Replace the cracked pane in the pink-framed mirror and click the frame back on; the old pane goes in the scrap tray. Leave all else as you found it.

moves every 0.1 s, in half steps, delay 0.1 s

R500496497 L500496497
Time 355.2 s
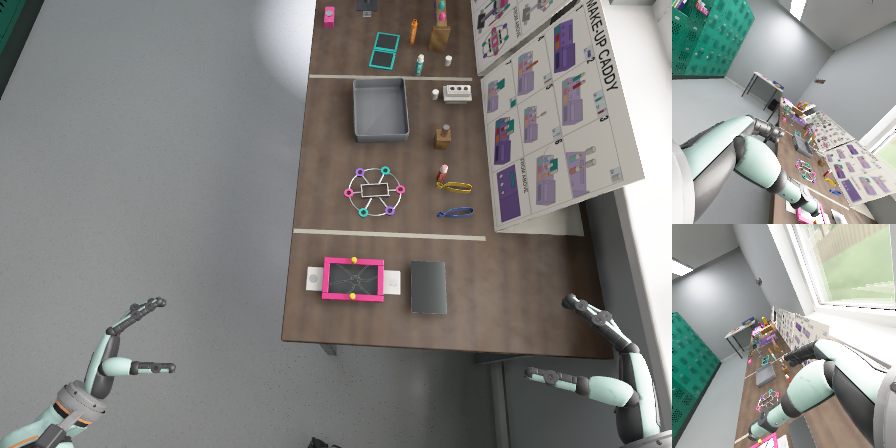C568 R557619260424533556561507579081t513490603i518589604m503590605e622634168 L431651264593515533534497406081t513510603i518411604m503411605e372668163

R499490496 L499490496e494482500
R499472493501500499500e496476493 L497474494501500499500e489456497
R497454491e492458488 L497456494e482434498
R497446491e489450488 L499448493e480426502
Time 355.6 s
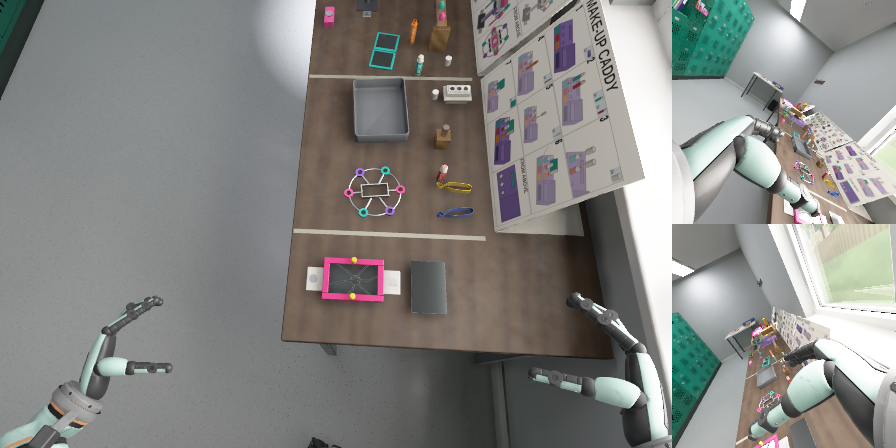C568 R557615260424533556561506579081t513490603i518589604m503590605e622631167 L431647264593515533534498406081t513510603i518411604m503411605e371663162

R502446496e489450488 L499446496e481428507
R503452500e489452491 L500450500e483434508
R503466503e490462493 L501464501e486446508
R504482504499500501500e492472491 L501478501e491462505
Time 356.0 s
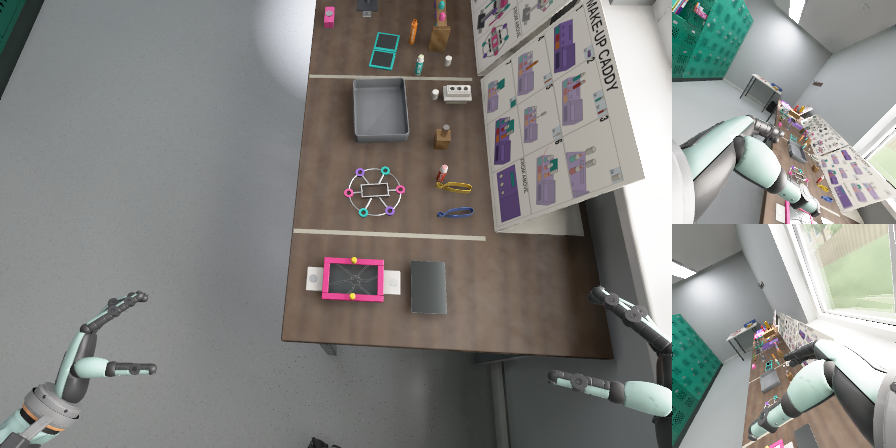C568 R556604259424533556561506579081t513490603i518589604m503590605e619619165 L431636264593514533534498406081t513510603i518411604m503411605e367647163

R503496503e496486496 L501492501499500501500e497480506
Le497492503
hold
hold
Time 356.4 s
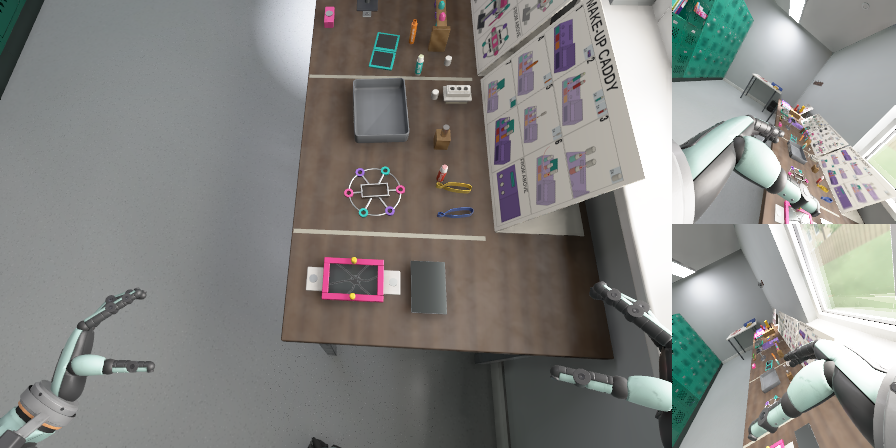C568 R557603260424533556561507579081t513490603i518589604m503590605e618616163 L431635264593515533534497406081t513510603i518411604m503411605e366642163

hold
B500501499
B501505496
R500496497 B501512491
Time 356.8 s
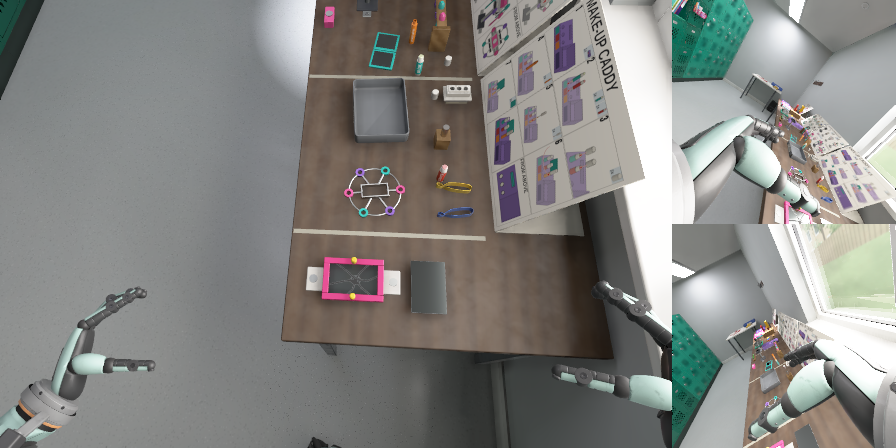C568 R557603260424533556561507579081t513490603i518589604m503590605e618616163 L431634265593515533534497406081t513510603i518411604m503411605e366642163

B502520485
B504528479
B505535473
B505541468
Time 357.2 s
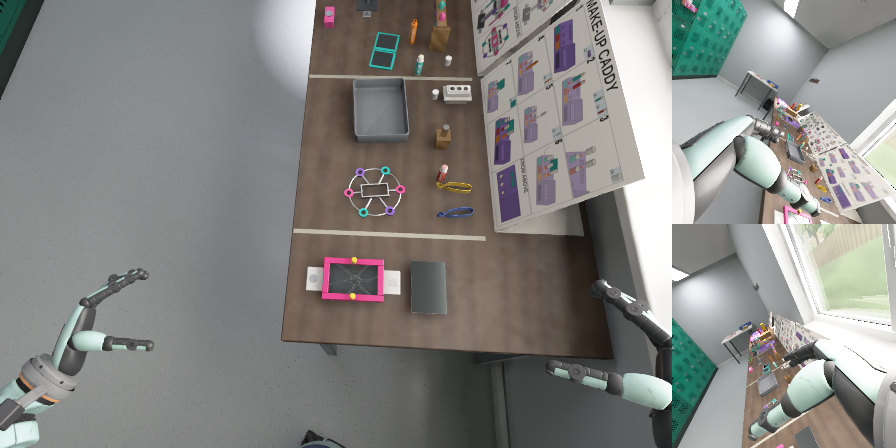C568 R555603261427533560566507575081t513490603i518589604m503590605e612616162 L430634273595515528528497404081t513510603i518411604m503411605e360642173

B506547464
B508552459
B508557456
L499500501 B509562453
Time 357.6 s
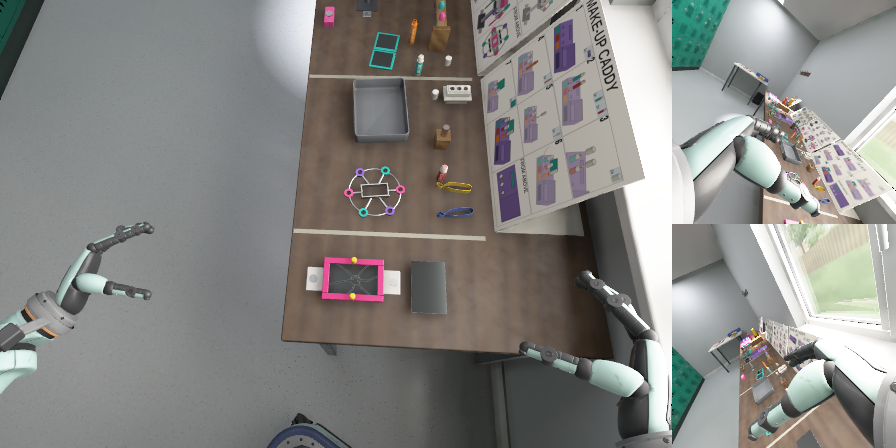C568 R551603264435533568574507567081t513490603i518589604m503590605e597616159 L428634291597515516517497401081t513510603i518411604m503411605e347642199

B510564450
B510567448
B510568447
B511569446
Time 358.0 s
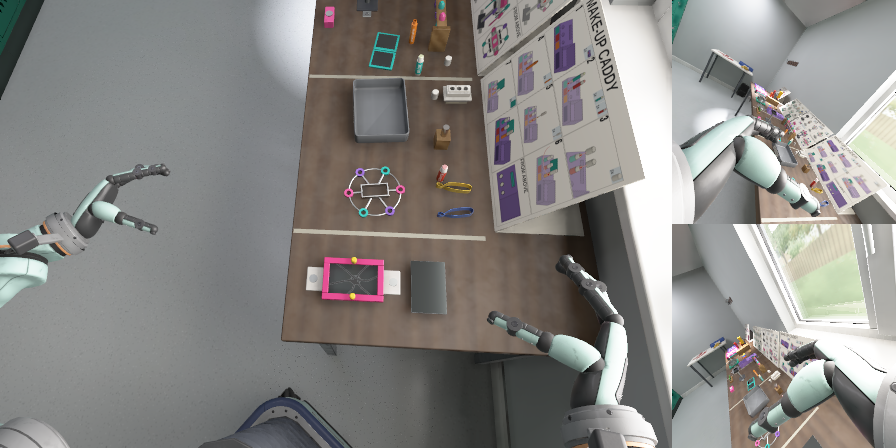C568 R546603270446533578583507555081t513490603i518589604m503590605e576616159 L428635315599515501501497400081t513510603i518411604m503411605e335642236

B511569447
B511568448
B510566449
B509563451
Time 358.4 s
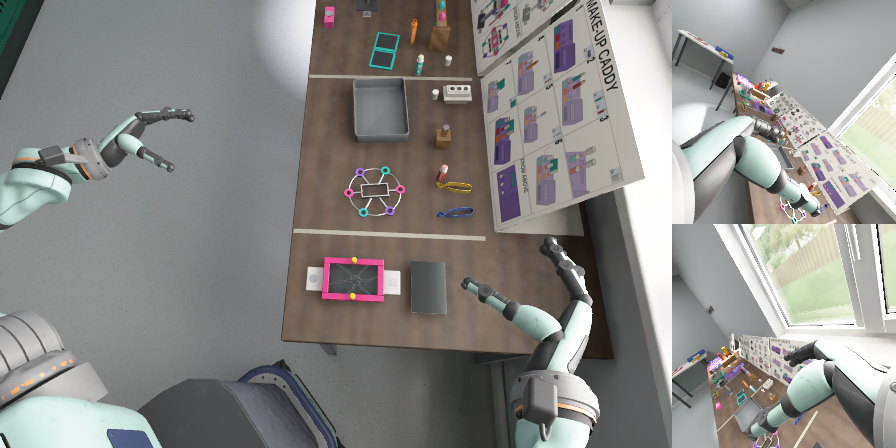C568 R541603277460534585591507540081t513490603i518589604m503590605e553616162 L433635341598515485485497401081t513510603i518411604m503411605e328642278

B509559454
B508555457
B507551461
B506544466
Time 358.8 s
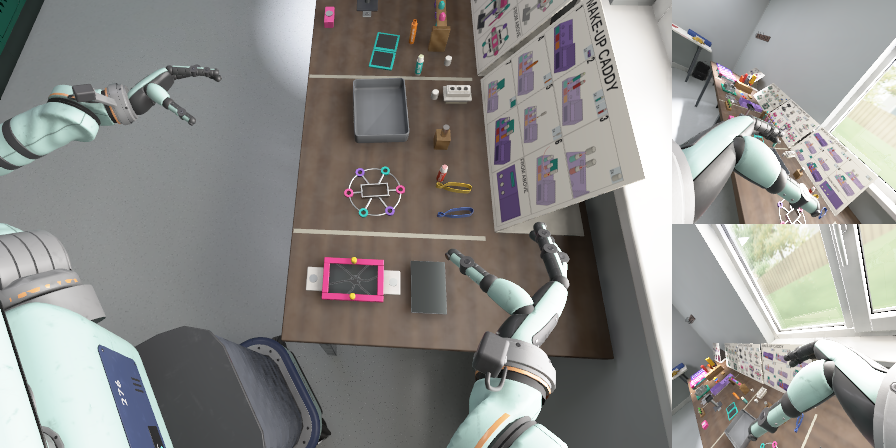C568 R539603283472533590596507527081t513490603i518589604m503590605e533616167 L440635361595515471471497404081t513510603i518411604m503411605e328642314

B505538471
B504532475
B503524481
B503517487
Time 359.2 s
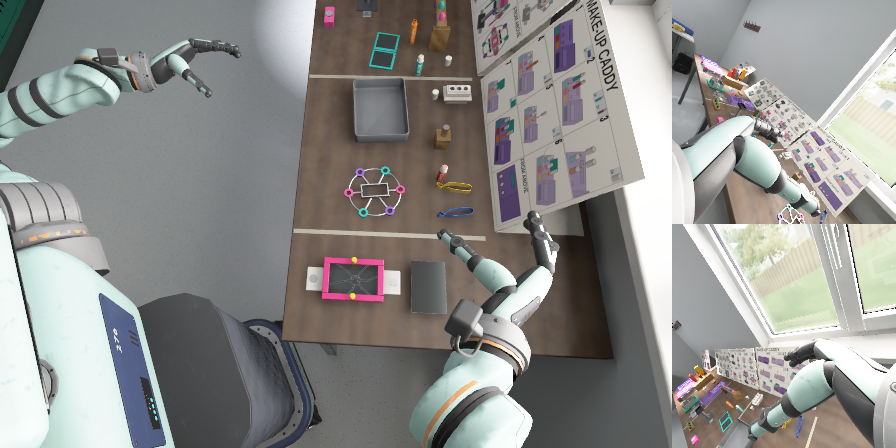C568 R538603287480534592598507519081t513490603i518589604m503590605e521616172 L446635373592515463463497407081t513510603i518411604m503411605e330642338

B502509493
hold
hold
hold
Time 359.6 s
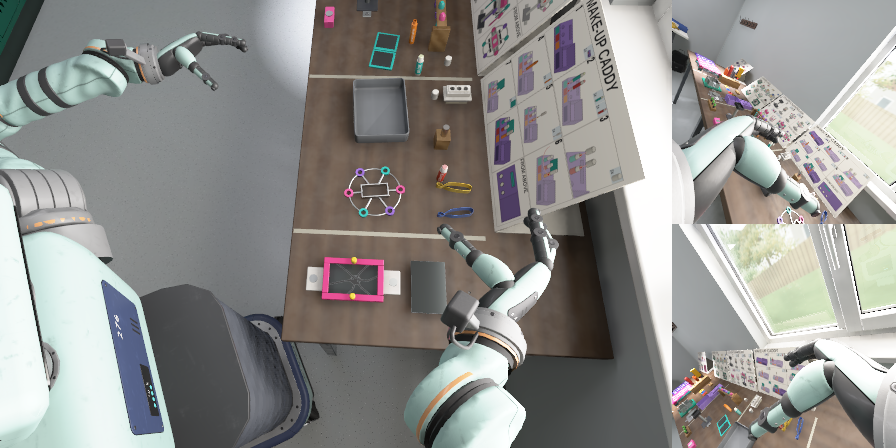C568 R538603287482533592598507517081t513490603i518589604m503590605e518616174 L448635375591515461461497408081t513510603i518411604m503411605e332642345

hold
hold
hold
hold
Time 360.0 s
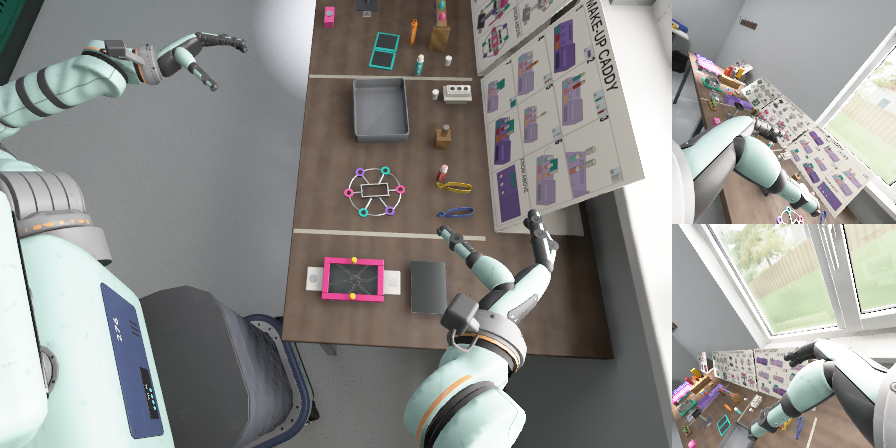C568 R538603287482533592598507517081t513490603i518589604m503590605e518616174 L448635375591515462462497408081t513510603i518411604m503411605e331642345

hold
hold
hold
Ri501500500
Ri502500500m501500500
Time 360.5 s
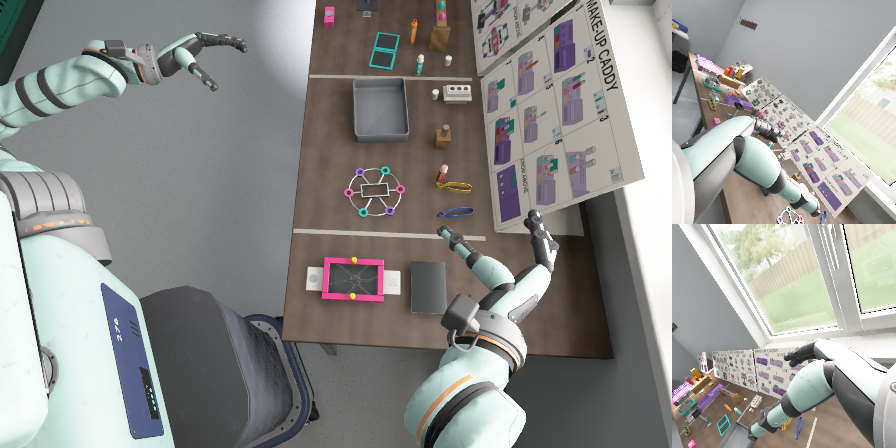C568 R538603287482533592598507517081t513490603i518589604m503590605e518616174 L448635375591515462462497408081t513510603i518411604m503411605e331642344

Rm502500500
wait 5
Lt512493502i500495498m500498500
Lt538470498i502485492m500488498
Lt550444484i503478487m500474491
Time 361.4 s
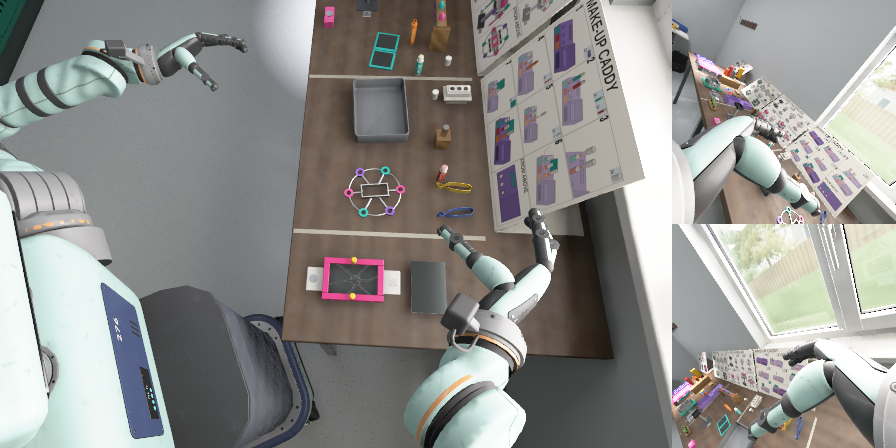C568 R538603287482533592598507517081t513490603i520589604m505590605e518616174 L448635375591515462462497408081t515509604i518410604m503410605e331642344

Lt536426467i504475481m500468485
Lt502429461i503482485m500474484
Lm500488490
Lt485479488m500495494
